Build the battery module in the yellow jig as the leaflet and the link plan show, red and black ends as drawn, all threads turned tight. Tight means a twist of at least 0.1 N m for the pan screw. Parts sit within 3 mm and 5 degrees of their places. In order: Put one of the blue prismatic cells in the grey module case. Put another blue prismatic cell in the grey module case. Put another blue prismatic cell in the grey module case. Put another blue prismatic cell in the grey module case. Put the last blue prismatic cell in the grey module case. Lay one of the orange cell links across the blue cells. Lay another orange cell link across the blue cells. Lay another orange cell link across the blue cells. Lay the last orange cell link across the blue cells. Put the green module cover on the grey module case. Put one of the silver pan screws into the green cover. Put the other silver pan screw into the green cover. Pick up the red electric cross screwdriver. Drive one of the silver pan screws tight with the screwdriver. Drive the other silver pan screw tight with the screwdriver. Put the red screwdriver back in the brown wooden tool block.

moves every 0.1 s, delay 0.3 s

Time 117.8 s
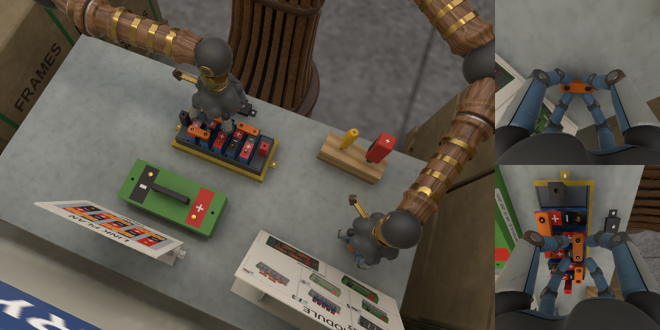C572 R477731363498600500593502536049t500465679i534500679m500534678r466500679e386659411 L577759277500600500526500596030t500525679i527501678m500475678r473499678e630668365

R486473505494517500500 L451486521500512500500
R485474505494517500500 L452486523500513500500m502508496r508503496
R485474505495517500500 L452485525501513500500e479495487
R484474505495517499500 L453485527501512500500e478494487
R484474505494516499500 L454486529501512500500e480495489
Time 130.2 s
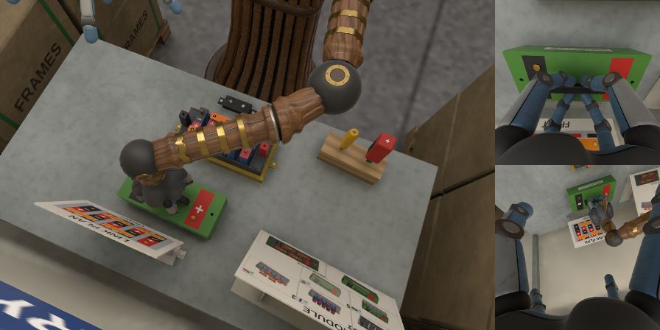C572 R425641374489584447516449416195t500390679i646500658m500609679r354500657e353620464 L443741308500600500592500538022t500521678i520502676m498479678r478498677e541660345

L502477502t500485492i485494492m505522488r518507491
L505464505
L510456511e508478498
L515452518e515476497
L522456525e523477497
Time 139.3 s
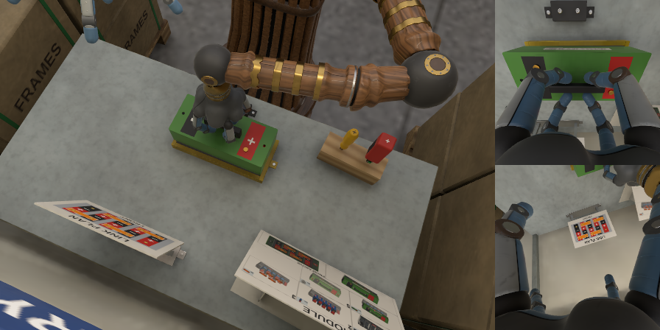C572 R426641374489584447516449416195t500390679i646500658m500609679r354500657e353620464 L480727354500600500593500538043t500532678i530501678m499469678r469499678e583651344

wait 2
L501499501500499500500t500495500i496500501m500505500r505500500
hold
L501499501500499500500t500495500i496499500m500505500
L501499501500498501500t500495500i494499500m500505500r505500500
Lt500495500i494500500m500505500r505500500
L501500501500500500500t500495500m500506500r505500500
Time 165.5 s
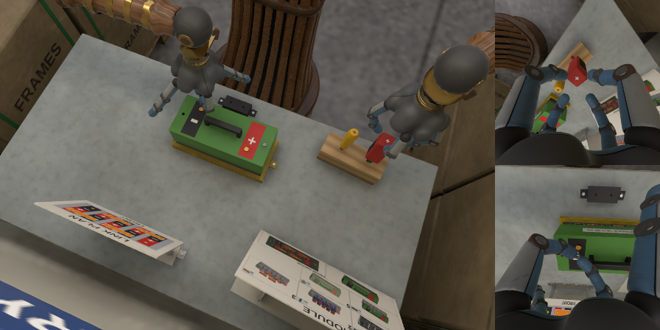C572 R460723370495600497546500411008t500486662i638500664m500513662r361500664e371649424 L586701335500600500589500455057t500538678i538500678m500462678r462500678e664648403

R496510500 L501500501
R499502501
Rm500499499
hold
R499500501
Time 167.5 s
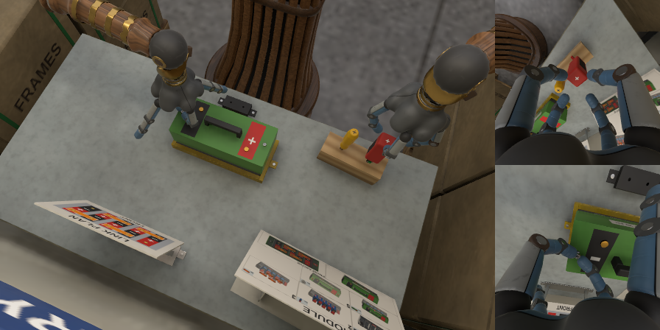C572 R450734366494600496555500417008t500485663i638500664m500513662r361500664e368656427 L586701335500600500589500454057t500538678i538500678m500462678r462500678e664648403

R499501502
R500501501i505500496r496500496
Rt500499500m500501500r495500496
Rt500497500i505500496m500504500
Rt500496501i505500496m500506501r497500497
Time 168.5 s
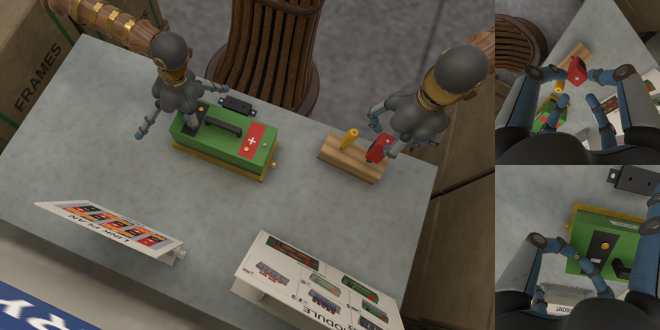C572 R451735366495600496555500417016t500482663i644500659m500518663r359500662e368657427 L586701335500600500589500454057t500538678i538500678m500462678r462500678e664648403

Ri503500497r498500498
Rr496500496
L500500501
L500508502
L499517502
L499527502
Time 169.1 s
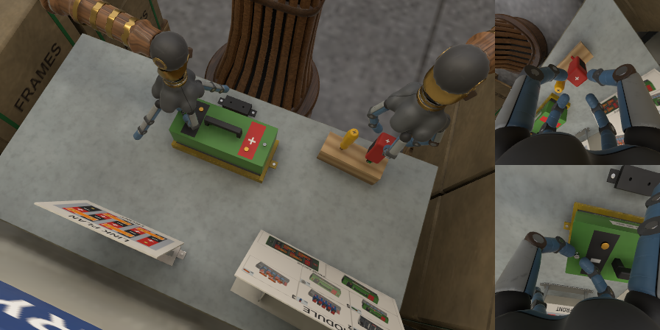C572 R451735366495600496555500417018t500481663i643500660m500519663r357500660e368656427 L586701335500600500589500454057t500538678i538500678m500462678r462500678e664649403

R499500501 L500532501
L500529502
L499523502e499512499
Re502499498 L499516502
L499510502
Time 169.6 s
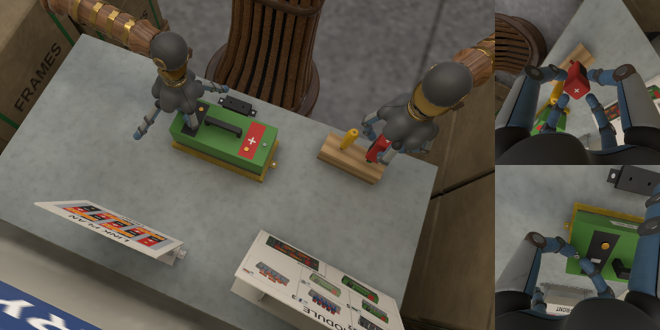C572 R451735366494600496555500417018t500481663i643500660m500518663r357500660e368657427 L587716335500600501589500454057t500538678i538500678m500462678r462500678e664658404

L500505502
hold
hold
L499498501t500498500i498500500m500502500r502500500
Rt500500501 Lt500496500i496500500m500504500r504500500
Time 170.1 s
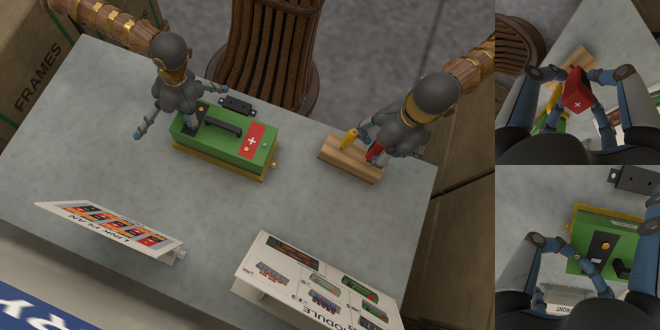C572 R450735366494600496555500417018t500481662i643500660m500518662r357500660e368656427 L587722336500600500589500454057t500538678i538500678m500462678r462500678e664660405

hold
Lt500496500i496500500m500504500r504500500
Lt500496500i496500500m500504500r504500500
Lt500496500i496500500m500504500r504500500
Lt500496500i496500500m500504500r504500500
Lt500496500i496500500m500504500r504500500
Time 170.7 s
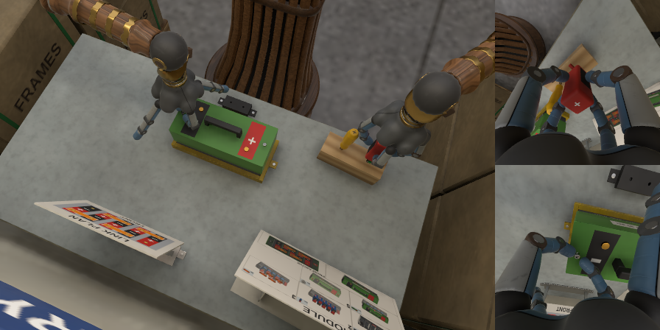C572 R450735366494600496555500417017t500481663i643500660m500518663r357500660e368656427 L586721336500600500589500454048t500533678i534500678m500466679r466500679e664660404

Lt500496500i496500500m500504500r504500500
Lt500501500i496500500m501500500r505500500
Lt500495498i493500497m500508497r508500497
Lt500484491i477500487m500524487r524500487
Lt500473484i463500475m500538475r537500475
Lt500471482i460500472m500541472r540500471
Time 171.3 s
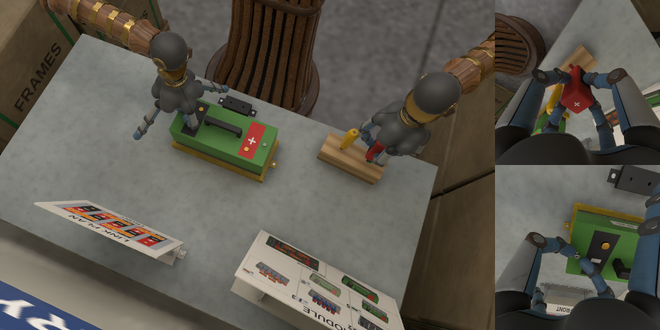C572 R450735366494600496555500417017t500481663i643500660m500518663r357500660e368656427 L586721336500600500589500454040t500529679i529500679m500470679r471500679e664660404

Lt500472483i461500473r540500472
Lr539500473
hold
hold
Rt500499501
hold
L500497501
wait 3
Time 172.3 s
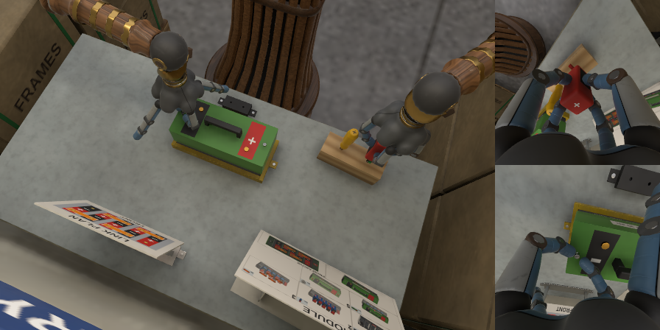C572 R450735366494600496555500417017t500481663i643500660m500518663r357500660e368656427 L586722336500600500589500454035t500527677i527500678m500472678r473500678e664660404

R499491501t500493501m500506500 L499489502
R495481500t500495501m500503500 L499479502
R484473495497500501500t500492500m500508500 L499467502
R472471489494500502500t500499499m500502500e488481515 L499457502
R464472485491500503500t500495499m500507500e485482520 L497450501
R459476483489500503500t500492499m500509500e484485524 L494450500
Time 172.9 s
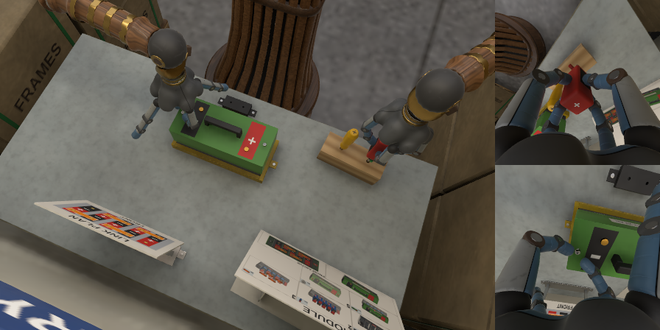C572 R450731365494600496555500417026t500477664i643500660m500522663r357500660e368654428 L586717335500600500589500454035t500527677i527500678m500472678r473500678e664658404

R457479482488500503500 L482455496e487475480
R457479481488500504500 L471463491e480471472
R457479481488500504500t500499500 L459477488e474461469
R457480482488500503500 L453489488e470467467
R457479483487500503500 L450492492e468480465
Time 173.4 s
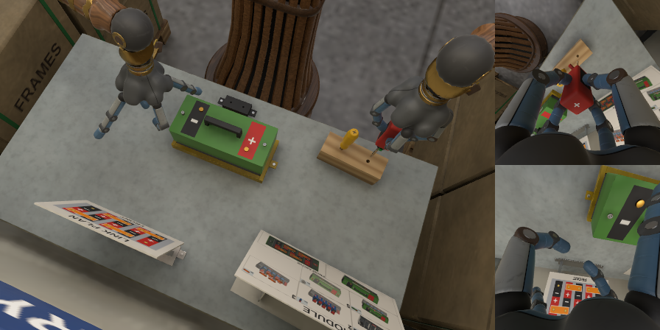C572 R428716354489597477556486418046t500467662i643500660m500532663r357500660e358643443 L581690334500600500589500454035t500527677i527500677m500472678r473500678e659640396

R458479483488500504500 L449494496e468491465
R459480483489500504500 L449494501e467493467
R462481484490500503500 L450494505e466493469
R470485488493500502500 L450494509e466492472
R480490492496500501500 L450494513e465492474
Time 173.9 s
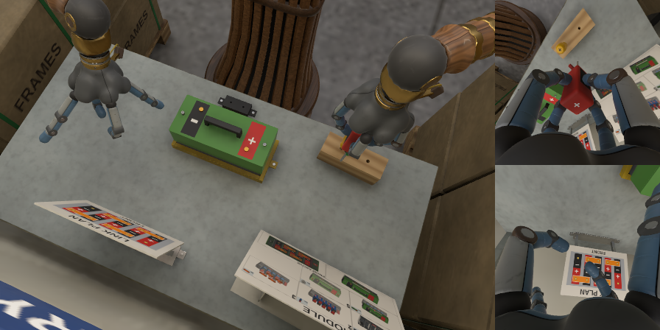C572 R406706343484589458557474422048t500466662i643500660m500534663r357500660e352642454 L557686328501600501589500454035t500527677i527500677m500472678r473500678e646630382

R491495497 L451494516e465493476
R497498500 L452494518e465493478
L455494520e464493480
L459495521e466493483
L469496518e473496487
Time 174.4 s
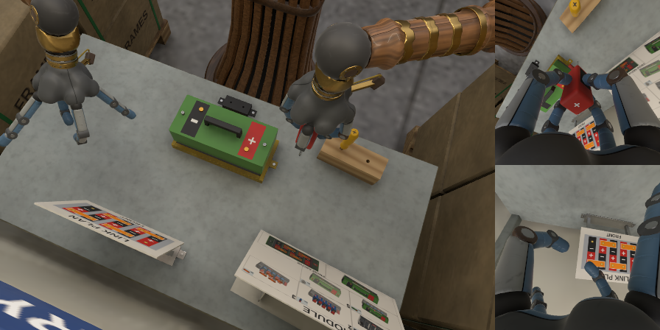C572 R392699336482584449558468425048t500466662i643500660m500534663r357500660e349641460 L529684333501600500589500454035t500527677i527500677m500472678r473500678e627625367

L480497513e483497492
L491497507
hold
hold
hold
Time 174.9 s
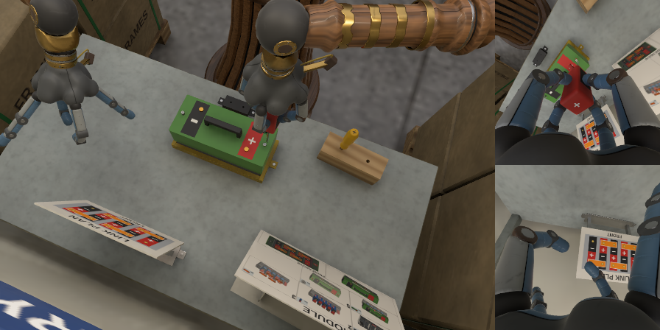C572 R392699336482584449558467425048t500466662i643500660m500534663r357500660e349641460 L509682342501600500589499454035t500527677i527500677m500472678r473500678e611620359

hold
hold
L501499501
L501500501
hold
hold
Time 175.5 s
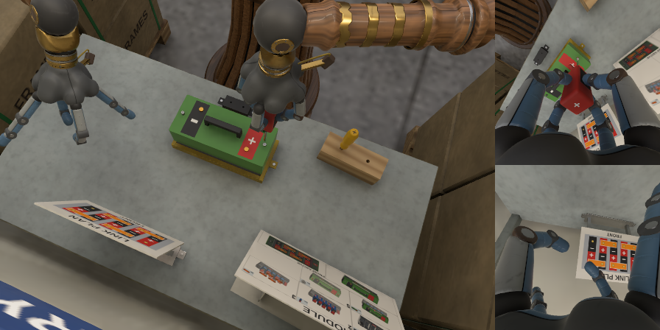C572 R392699336482584449558467425048t500466662i643500660m500534663r357500660e349641460 L509682342500600500589500454035t500527677i527500677m500472678r473500678e612620359

hold
L501504502
L502509502501499500500
L502510501
L501507500500499501500
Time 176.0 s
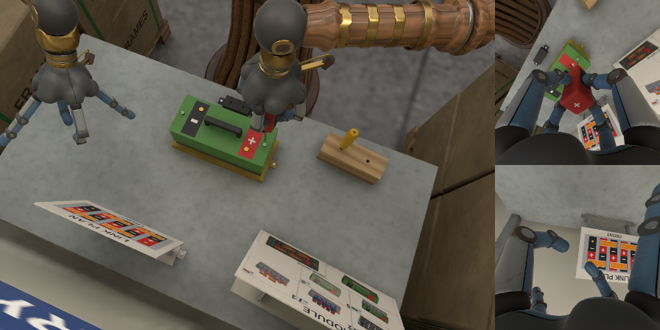C572 R392699336482584449558467425048t500466662i643500660m500534663r357500660e349641460 L509682342500600500589500454035t500527677i527500677m500472678r473500678e612621359

L500505501
L500504502
L500503502t500473484i461501474m500540474r539499473
L500502502
L500502501
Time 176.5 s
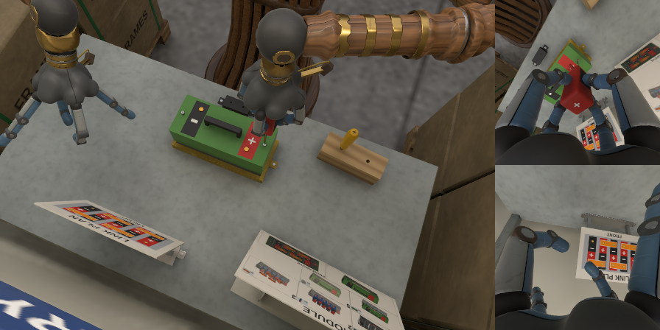C572 R392699336482584449558467425048t500466662i643500660m500534663r357500660e349641460 L509688342499600501590501456035t500527677i527500677m500472678r473500678e613624358

L501503501
L501504501
L500505501
L500505501
hold
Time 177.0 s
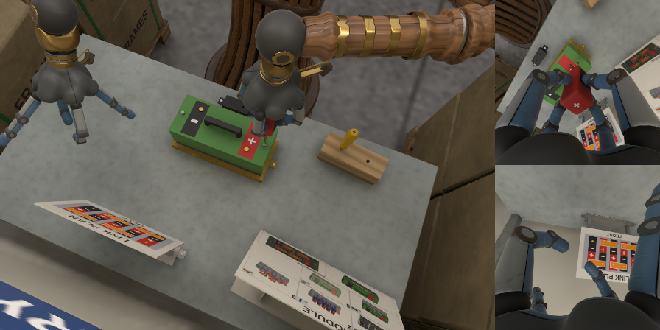C572 R392699336482584449558467425048t500466662i643500660m500534663r357500660e349641460 L509689342499600501590501456034t500526677i527500677m500472678r473500678e613625358

L501505501
hold
L501505501
hold
hold
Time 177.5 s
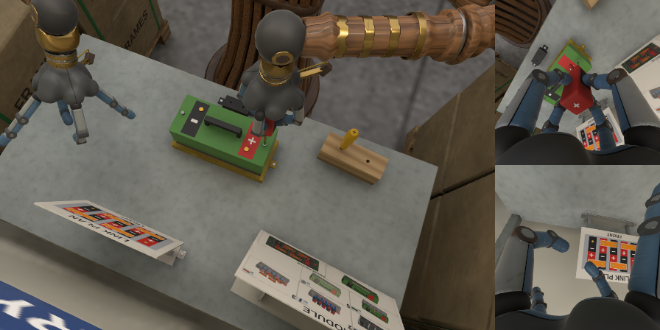C572 R392699336482584449558467425048t500466662i643500660m500534663r357500660e349641460 L509689342499600501590501456034t500526677i527500677m500472678r473500678e613625358

hold
L501505501
hold
hold
hold
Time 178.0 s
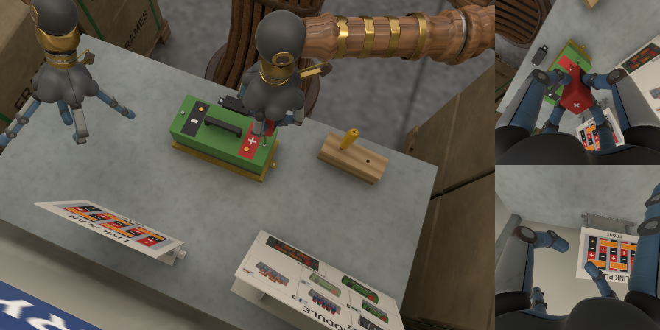C572 R392699336482584449558467425048t500466662i643500660m500534663r357500660e349641460 L509689342499600501590501456034t500526677i527500677m500472678r473500678e613625358

L500505501
hold
hold
hold
hold
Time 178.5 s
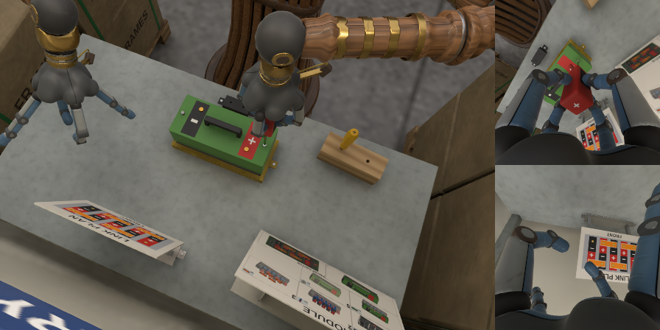C572 R392699336482584449558467425048t500466662i643500660m500534663r357500660e349641460 L509689342499600501590501456034t500526677i527500677m500472678r473500678e613625358

hold
hold
L501504501
hold
L501504502
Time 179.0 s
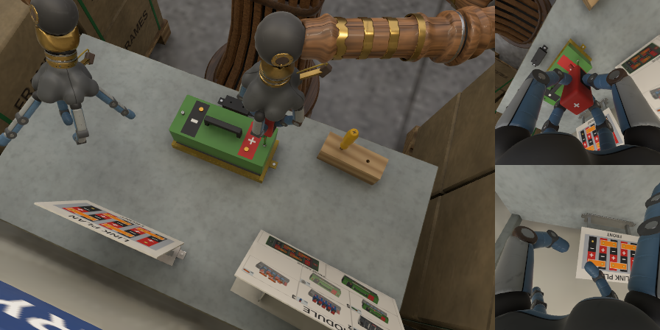C572 R392699336482584449558467425048t500466662i643500660m500534663r357500660e349641460 L509690342500600501590501456034t500526677i527500677m500472678r473500678e612626358

hold
L501504501e498501499
Le498501499
L500504501
hold
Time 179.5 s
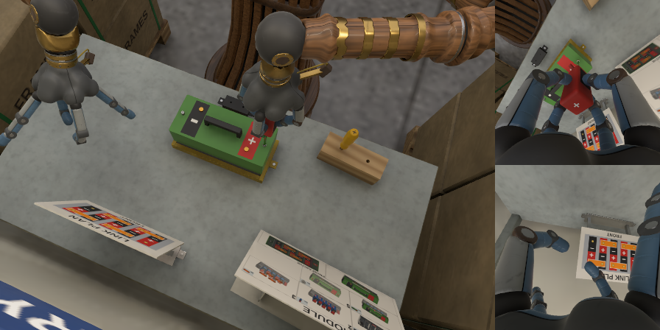C572 R392699336482584449558467425048t500466662i643500660m500534663r357500660e349641460 L509690342500600501590501456034t500526677i527500677m500472678r473500678e613625358

L501504501
hold
hold
L501504501
hold
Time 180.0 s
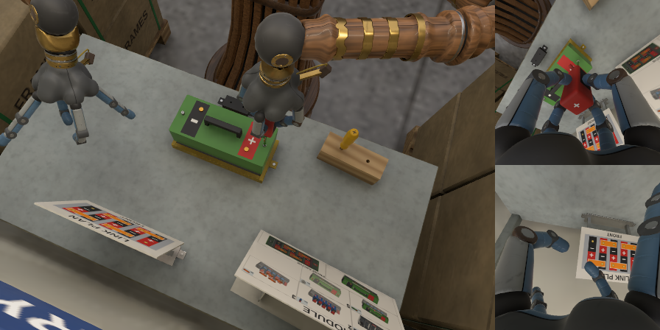C572 R392699336482584449558467425048t500466662i643500660m500534663r357500660e349641460 L509690342499600501590501456034t500526677i527499677m499472678r473500678e613625358

hold
Lt500474484i463505474m504540473r541496472
Li464507476m507540474
L500504501i466509476m511540473r542492471
Li467511477m513540474r543490471
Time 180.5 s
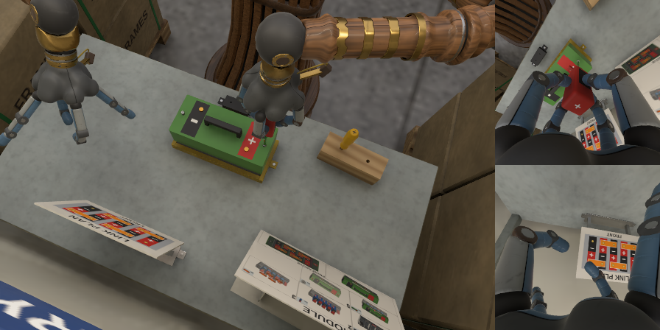C572 R392699336482584449558467426048t500466662i643500660m500534663r357500660e349641460 L509690342499600501590501457034t500526677i524495677m493472677r471504678e613625358

hold
Li467512477m514540474r543489471
hold
Lt499474485i467514476m515540473r543487470
hold
Lt499474485i467515476m516540473r543486470
hold
Lt499474485i466516476m517540473r543485470
L501502502501498500500t499474485i466517476m517540473
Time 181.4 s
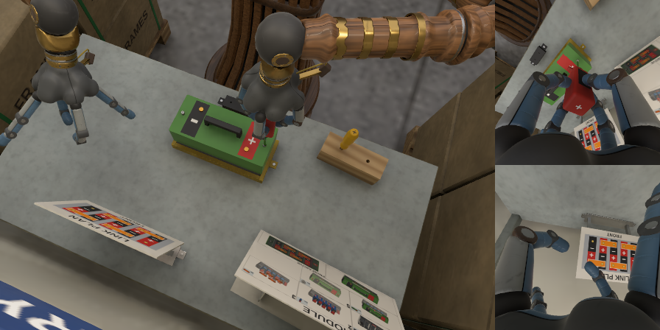C572 R392699336482584449558467425048t500466662i643500660m500534663r357500660e349641460 L509690342499600500591501458034t500526677i524495676m492472677r470505678e613625358

L501500502501492500500t498474485m518540473r543484470
L501499502500490500500t498474485
L502498502500491500500t498474485r543486469e499495501
R501498502 L502498503500493500500t498474485
L501497503500494500500t498474484i463513474r541489470
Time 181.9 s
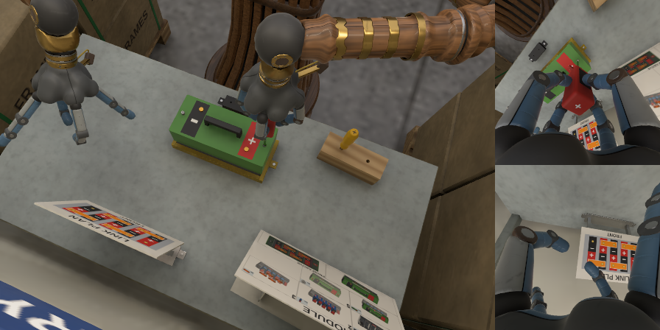C572 R392699336482584449558467425048t500466662i643500660m500534663r357500660e349641460 L509690341499600501595501468034t500526677i525498677m496472678r471502678e613624358

L501496502500497500500t498474484i462511474m509540473
L501495501500499500500t498474484i461510473m507540473r539490471
L501493502t498474484m505540473r539491472
L501491502t498474484i460509473
Lt500473483i460498473m497540473r538502474
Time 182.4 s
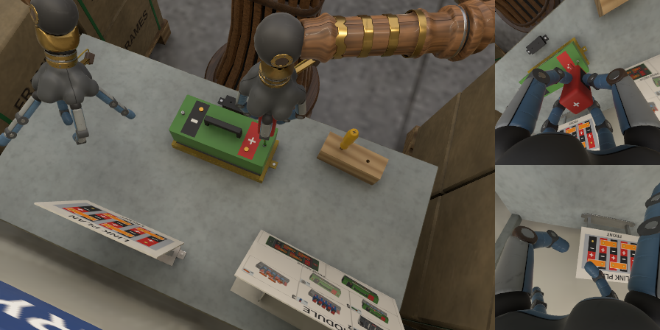C572 R392699336482584449558467425048t500466662i643500660m500534663r357500660e349641461 L509690342500600501599500483035t500527677i528502678m503472678r474498677e612622359

hold
L500491502
hold
hold
hold
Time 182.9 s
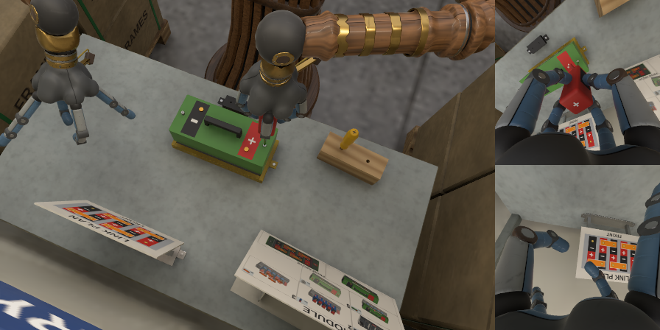C572 R392699336482584449558467426048t500466662i643500660m500534663r357500660e349641461 L510688342500600501598500482035t500527677i528500678m501472678r473500677e613621359

L500500500
L501500500
L501500501
hold
Li460501473m500540473r539499473
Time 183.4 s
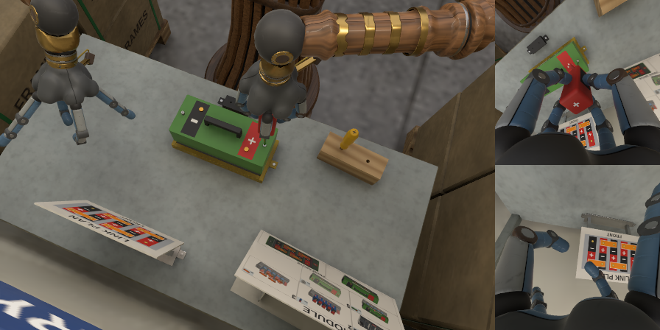C572 R392699336482584449558467425048t500466662i643500660m500534663r357500660e349641460 L509688341500600501598500482035t500527677i528500678m501472678r473500677e612621359

hold
L500500501500499500500
L500503501500498500500
L500504501500496500500
L501502502500495500500
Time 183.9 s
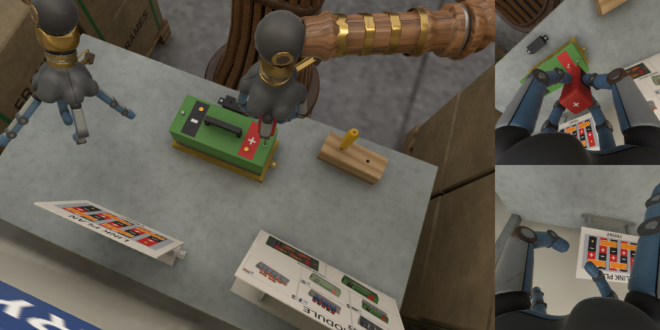C572 R392699336482584449558467425048t500466662i643500660m500534663r357500660e349641460 L509689341500600501598500482035t500527677i528501678m502472678r474499677e612621359

L501501501500496500500
L501501501500497500500
L501497501500498500500
L501496501
L500495501
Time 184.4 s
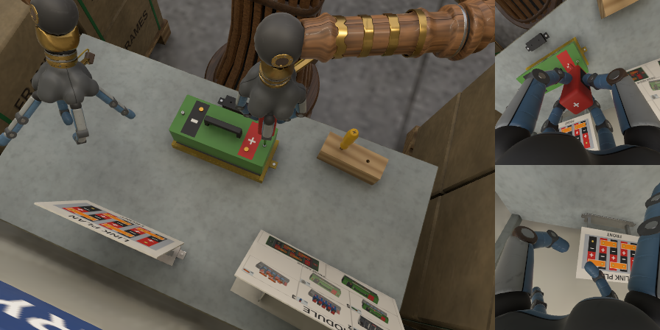C572 R392699336482584449558467425048t500466662i643500660m500534663r357500660e349641460 L509690341500600501599500489034t500526677i528501678m502472678r474499677e612622359

Le497496500
hold
L501498501
hold
hold
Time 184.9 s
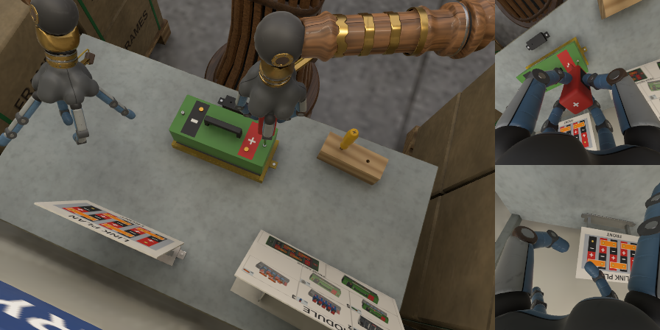C572 R392699336482584449558467425048t500466662i643500660m500534663r357500660e349641460 L509689341500600501600500490034t500526677i528501678m502472678r474499677e612620359

hold
L501497502
L501496503
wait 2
L500497501
L500490501
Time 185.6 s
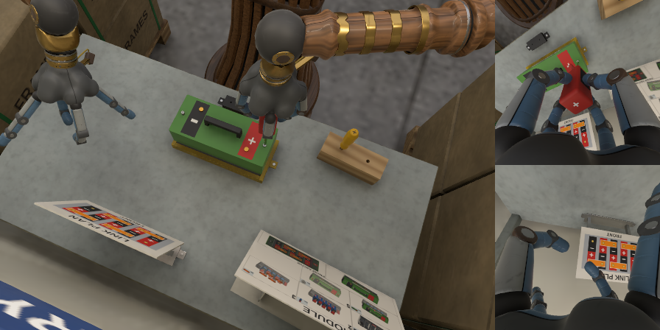C572 R392699336482584449558467425048t500466662i643500660m500534663r357500660e349641460 L509688342500600501600500490034t500526677i528501678m502472678r474499677e613620359

L499483504
L491481514500502500500
L482482524500504500500e482489496
L473490531500506500500e474490492
L466497535500508500500e467496488
L462500533500509500500e460498487
